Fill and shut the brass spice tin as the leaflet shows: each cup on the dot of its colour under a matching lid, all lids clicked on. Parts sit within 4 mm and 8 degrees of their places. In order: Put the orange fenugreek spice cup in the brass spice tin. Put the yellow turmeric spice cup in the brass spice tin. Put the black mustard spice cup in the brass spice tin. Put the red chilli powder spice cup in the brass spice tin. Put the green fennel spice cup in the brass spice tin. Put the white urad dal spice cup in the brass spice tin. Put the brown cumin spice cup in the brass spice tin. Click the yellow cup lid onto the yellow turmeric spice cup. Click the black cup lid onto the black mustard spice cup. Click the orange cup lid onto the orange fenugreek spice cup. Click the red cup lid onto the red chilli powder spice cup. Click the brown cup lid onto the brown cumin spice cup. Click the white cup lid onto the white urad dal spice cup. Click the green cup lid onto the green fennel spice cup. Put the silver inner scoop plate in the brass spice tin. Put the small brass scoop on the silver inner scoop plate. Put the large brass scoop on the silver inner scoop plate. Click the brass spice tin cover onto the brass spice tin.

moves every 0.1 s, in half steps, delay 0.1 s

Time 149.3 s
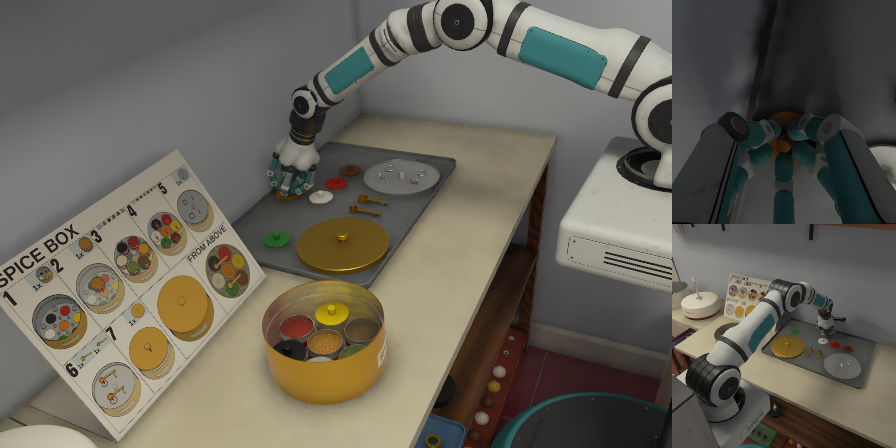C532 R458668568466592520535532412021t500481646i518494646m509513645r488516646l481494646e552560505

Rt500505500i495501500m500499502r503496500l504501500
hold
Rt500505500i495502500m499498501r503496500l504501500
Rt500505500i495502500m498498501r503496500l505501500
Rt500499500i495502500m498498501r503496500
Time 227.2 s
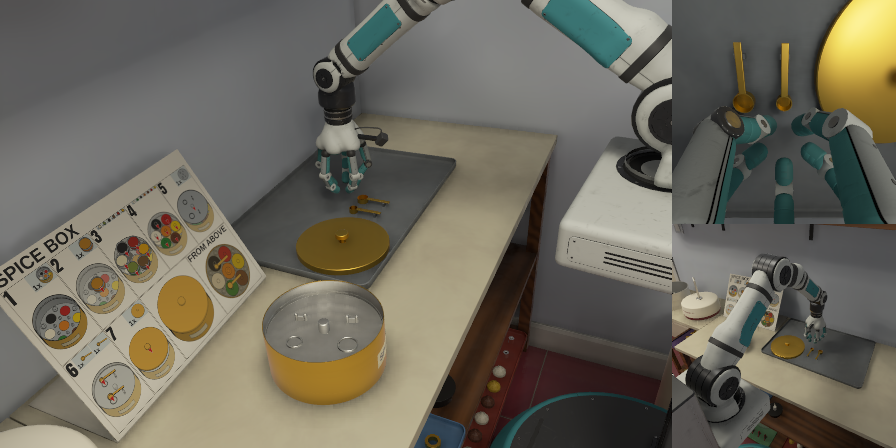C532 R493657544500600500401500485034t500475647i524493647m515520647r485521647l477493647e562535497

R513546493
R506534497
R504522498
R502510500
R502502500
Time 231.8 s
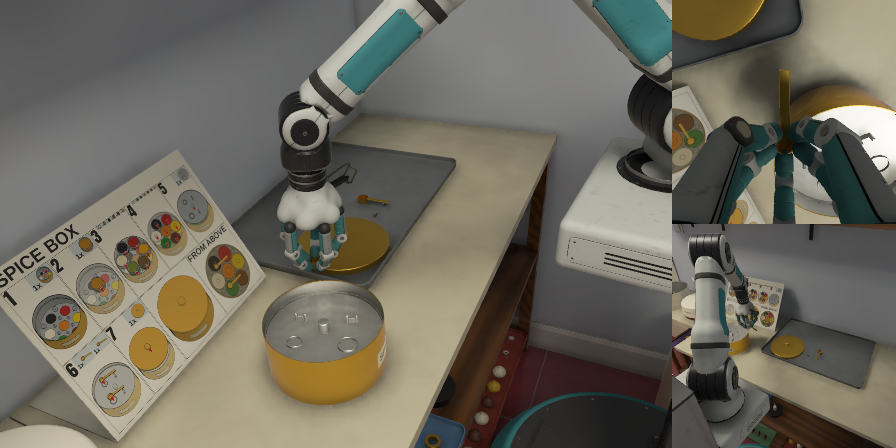C532 R478641451495600505492504400015t500484647i516496647m510513647r491512647l486495646e565520454

R485488416500464502500
R485488416500464502500
R487488418500466502500
R486488420500466502500
R488488426500468502500i489499495m492493495r506494496l507503496
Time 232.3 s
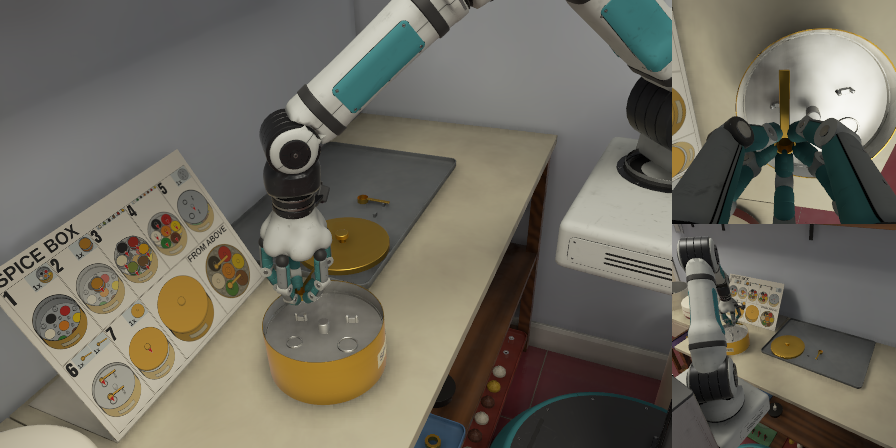C532 R474639428493600503526505404015t500484647i516496647m510513647r491512647l486495646e563523445

R492492445498476502500
R496494465498486502500
R500494484500494500500
R502496496500498500500
hold
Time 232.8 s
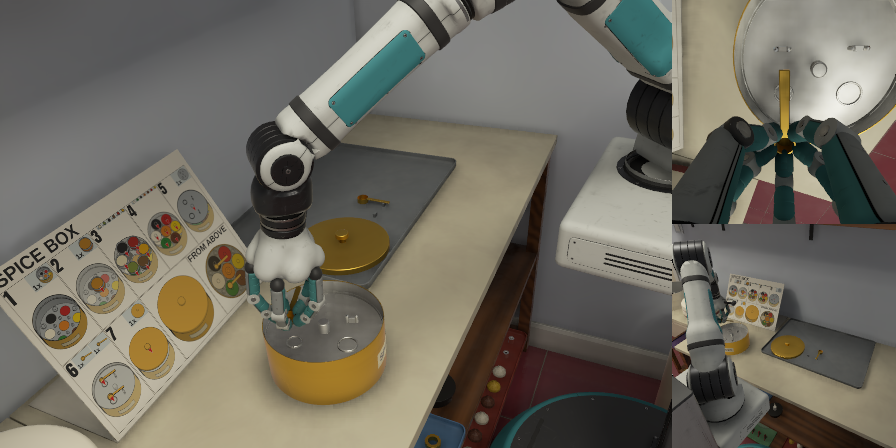C532 R471637414492600502544505410015t500484647i516496647m510513647r491512647l486495646e562525440

hold
R501510510
R500524520500498500500
R499542530
R498554534500498498500
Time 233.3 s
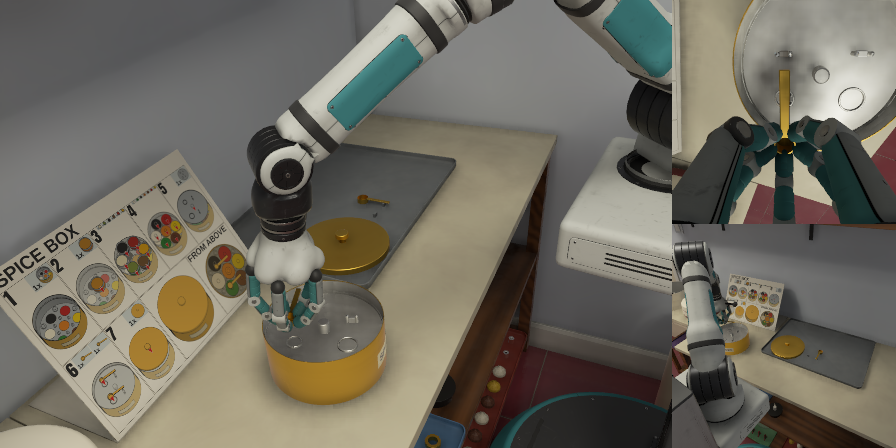C532 R470640417492600501545505411015t500484647i516496647m510513647r491512647l486495646e561526440

R499550524500498498500
R501536508
R502524500
R504516500
R504506500
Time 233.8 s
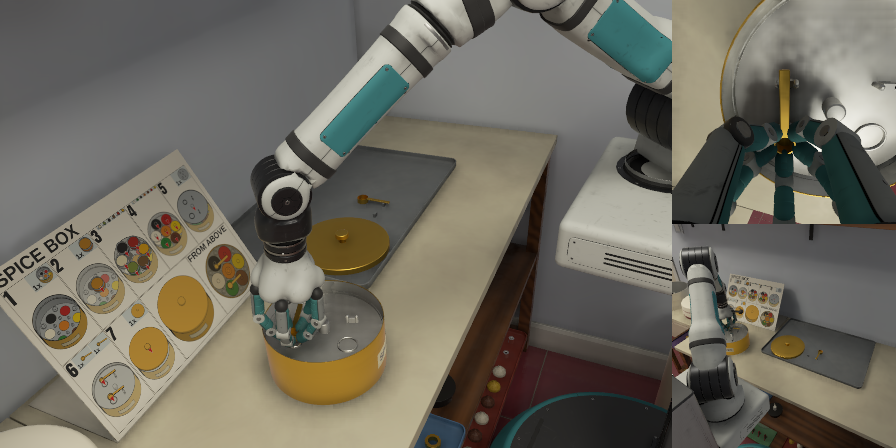C532 R470652421493600501546504411015t500484647i516496647m510513647r491512647l486495646e556531441

R504500500t501505498i491499496m494494496r504495497l506502497
Rt500502499i497500499m498498499r502498499l502501499
R502498500t500499500i501500500m500501500r500501500l499500500
Rr500501500
Rt500499500m500501500r500501500l499500500
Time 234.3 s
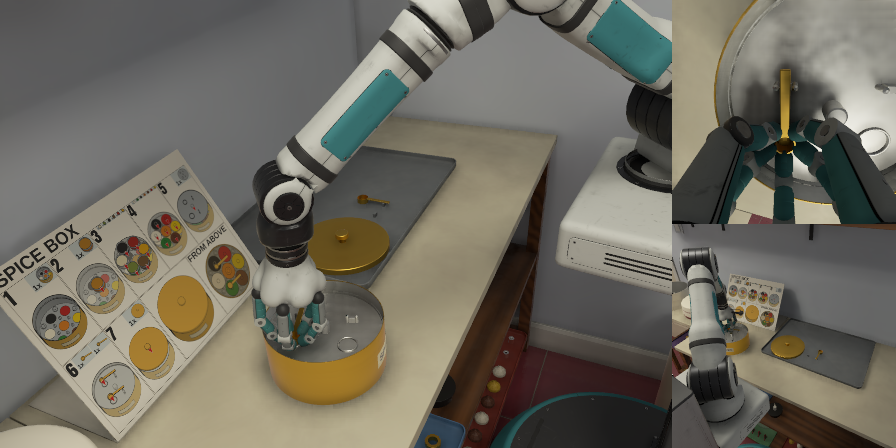C532 R470653421493600501546505411017t500483647i517496648m510513647r491513648l485495647e555531441

Ri500499500m500501500r499501500l499500500
Rt500497499i502498499m502502499r498503499l497499499
Rt500496499i504498499m503503499l496499499
Rt500495499i504498499m502503500r498503500l497499500
Rt500498500i502499500
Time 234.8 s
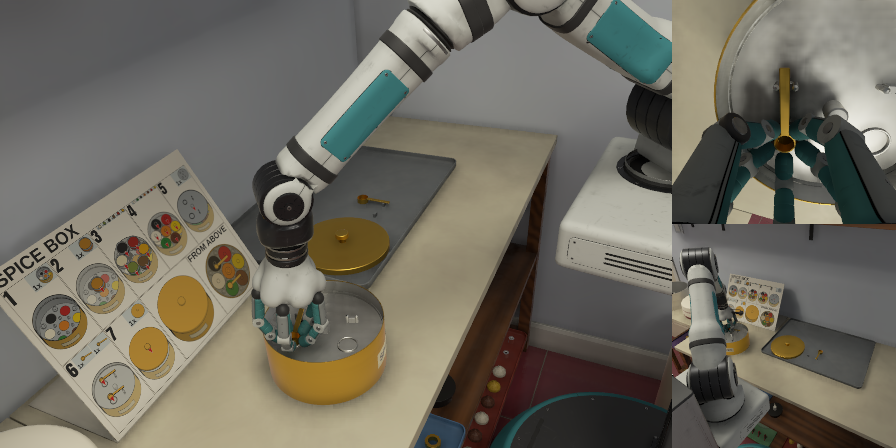C532 R470653421493600501546505411022t500480647i519495647m512515647r489515647l483494646e555531441

Rl497499501
hold
Rt500501500l497499501
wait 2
R504484500l496499502
R506468499t500498500i501500500m501501500r498503500l494498502
R508448499t500495500i504498500m503504500r496505500l493498501
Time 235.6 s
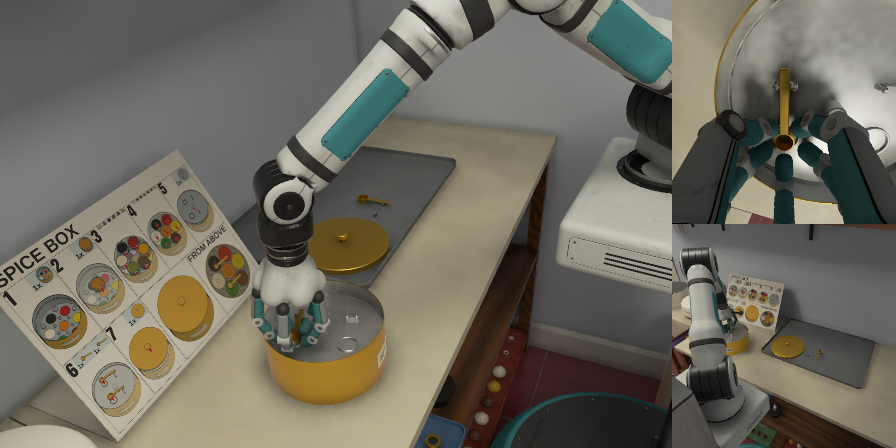C532 R470652421493600501546505411026t500479647i522494647m513517647r488517647l481493646e556531441

R510432501t500493500i505498500m504505499r495506499l494498500
R511424509500504500500t500495500
R514432520500508500500m502503500
R515458544500518498500i501499500r499501500
R515484568500528498500
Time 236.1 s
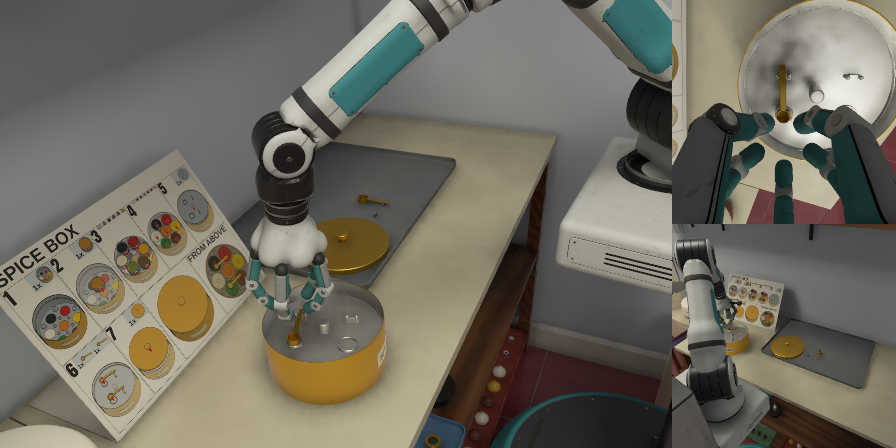C532 R472635423492600502543505410039t500472647i526492647m516522646r483522646l474491647e564522444

R517502584500534498500
R519508590500536498500
R518510592500536498500
R518510592500536500500
R518510592500536500500
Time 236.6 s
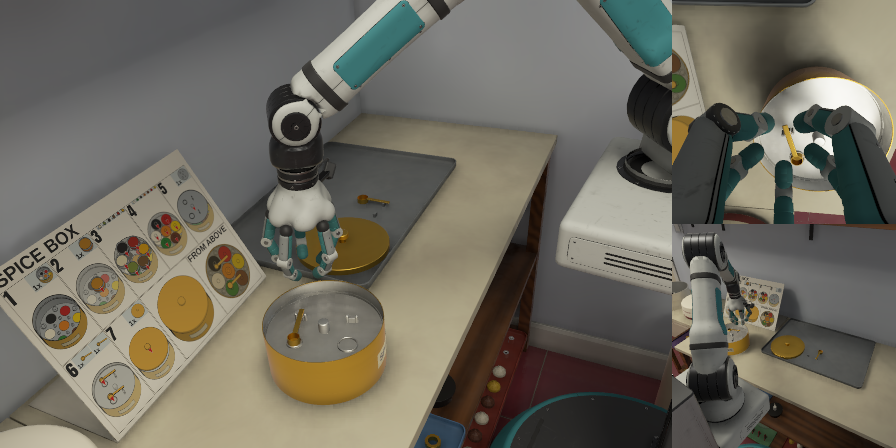C532 R476635445495600503513504401040t500472647i527491647m517523647r483523646l473491647e566519452

R520512593498536498500
R518512592498538498500
R518512592500538500500
R519510590500536500500
R519510590500536500500
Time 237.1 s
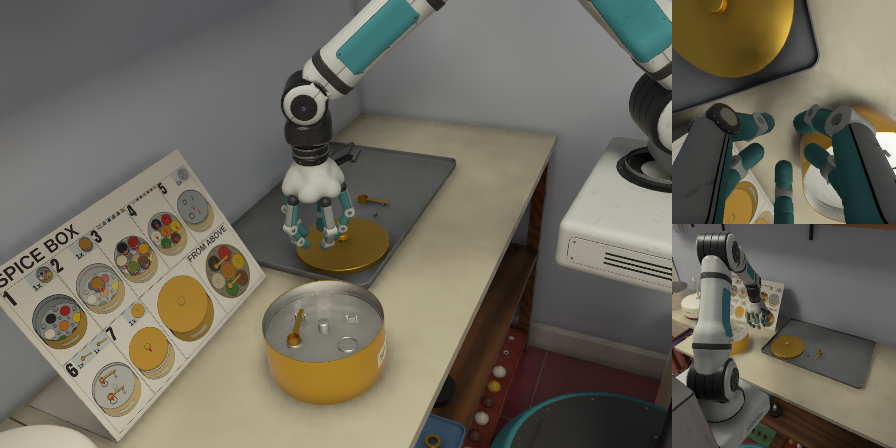C532 R481639471497600503478502403040t500472647i527491647m517523647r483523646l473491647e567519462

R518510592500538500500
R518510592500538498500
R518510592500536500500
R519510590500536500500
R521510591498536500500
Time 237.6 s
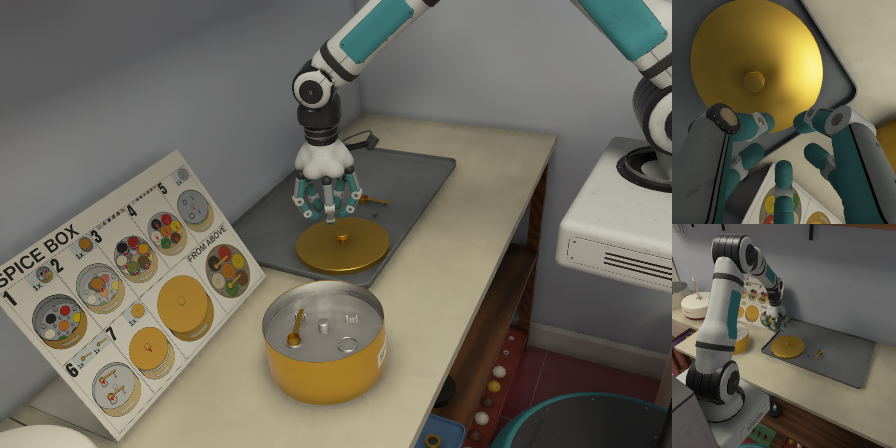C532 R485642494499600503448502414040t500472647i527491647m517523647r483523646l473491647e566520473

R518510592498536500500
R518512592500536500500
R518512592500538500500
R520510593500538500500
R518510592500536500500
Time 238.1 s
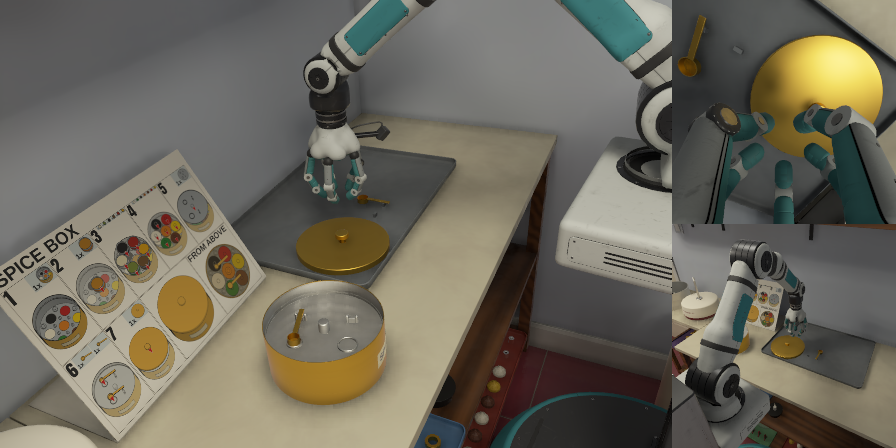C532 R490646522500600501419501441040t500472647i527491647m517523647r483523646l473491647e565525485

R519512590500536500500
R519510590500536500500
R519510588500536502500
R518510580500532502500
R514506560500524500500
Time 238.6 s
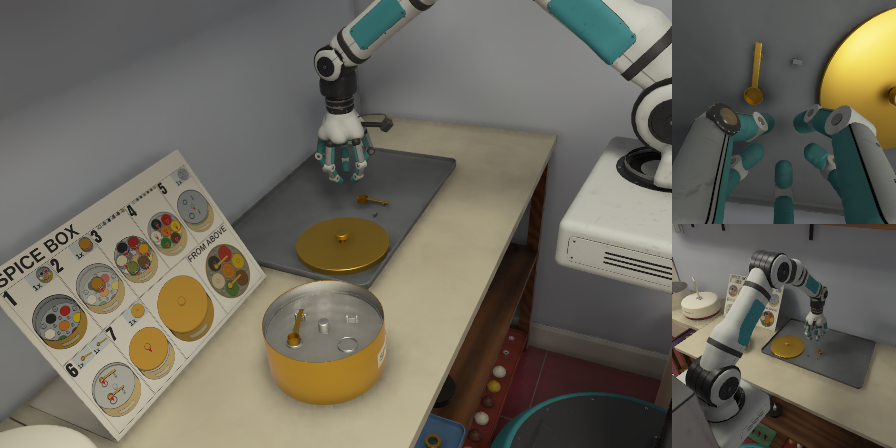C532 R494650547500600500404500472040t500472647i527491647m517523647r483523646l473491647e565532497

R508502537500514500500
R504500517
R502498504502502500500
hold
R502498498
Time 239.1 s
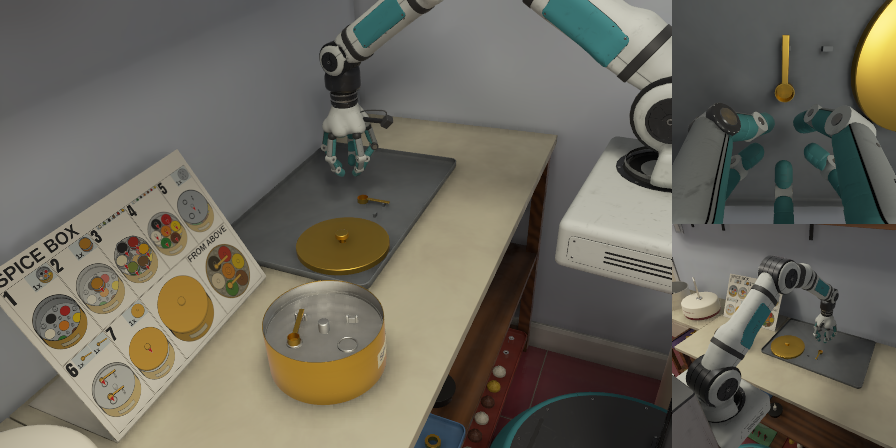C532 R496651557500600500401500484040t500472647i527491647m517523647r483523646l473491647e565536502

R504500498
R508512497
R515526494
R526548487500502502500
R532562483
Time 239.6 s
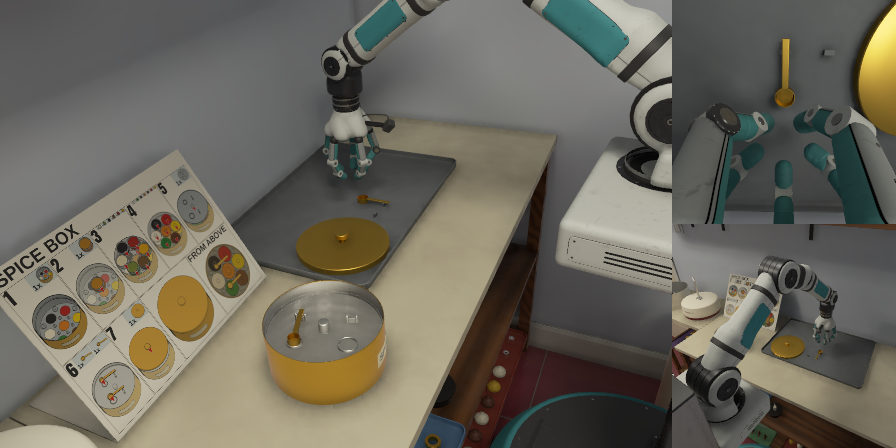C532 R497654556500600500401500485040t500472647i527491647m517523647r483523646l473491647e565536502

R523558488
R513546495
R506534497
R504524498
R502510500
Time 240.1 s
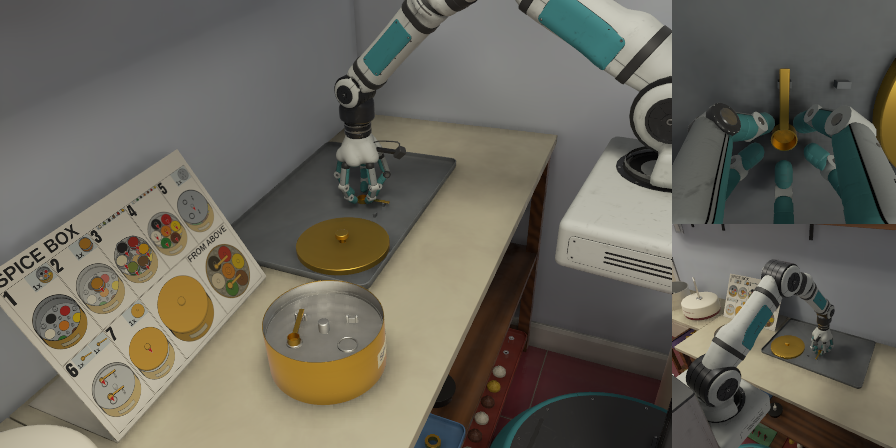C532 R502668553500600500401500485040t500472647i527491647m517523647r483523646l473491647e563540504

hold
hold
Rt500504500i496501500m497497500r502498500l504502500
Rt500505500i495502500m497496500r503497500l505502500
Rt500505500i495502500m496496500r503496500l506502500
Rt500505500i494502500m497495500r503496500l506502500
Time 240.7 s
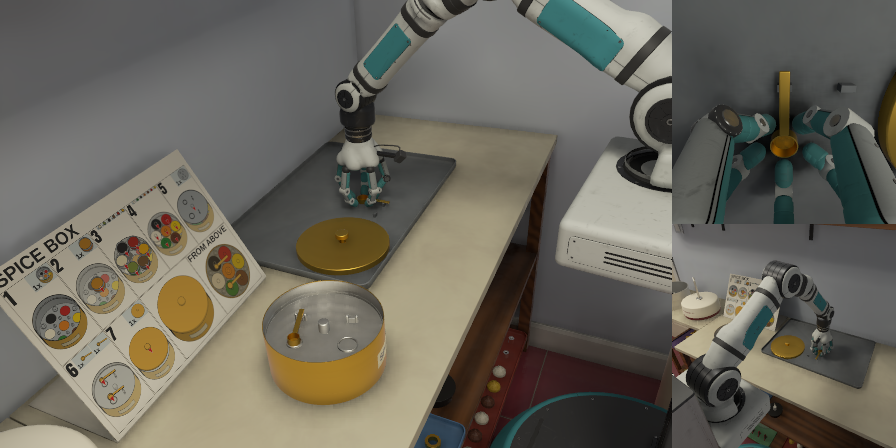C532 R502670553499600500401500485036t500475647i524492647m515521647r484521646l476492647e563541504

Rt500505500i494502500m497495500r503496500l506502500
Rt500505500i494502500m497495500r503496500l506502500
Rt500505500i494502499m496495499r503496500l506502499
Rt500500499i499500499m499499499r503496500l501500499
Rt500503498i495501497m497496497r502497498l505502497
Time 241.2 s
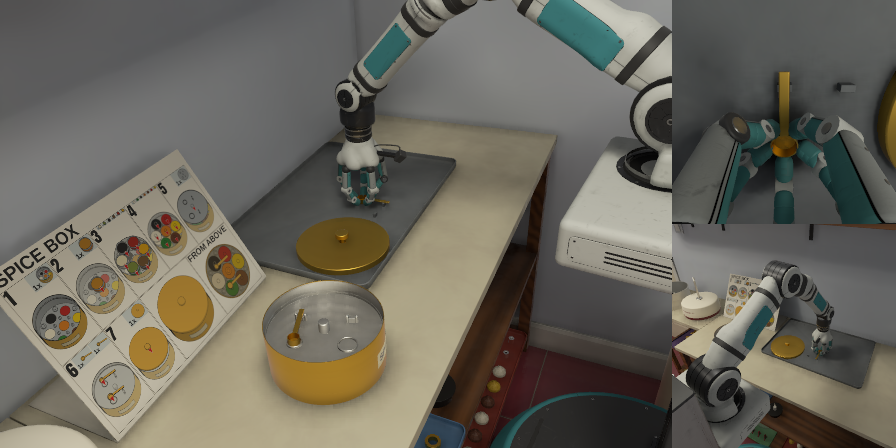C532 R502670553499600500401500485023t500481647i518494648m512516648r488517647l482494648e563541504

Rt500506497i490503495m494492495r504494496l510503495
Rt500507497i489503495m493491495r505493495l511504495
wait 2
Rm494492495
R502494500
R502486500
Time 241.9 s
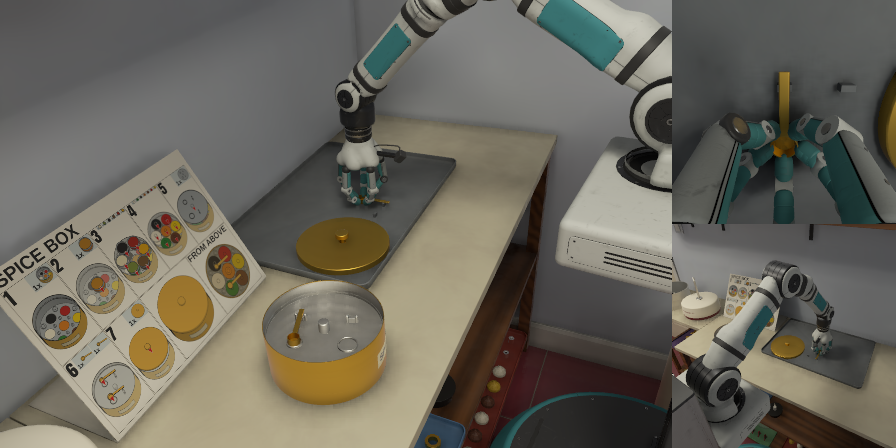C532 R502670553500600500401500485021t500482647i518495647m511515647r489516646l483494647e563541504

R502468500
R502446500
R501432492498498500500
R500426480498494500500
R498438458500484500500
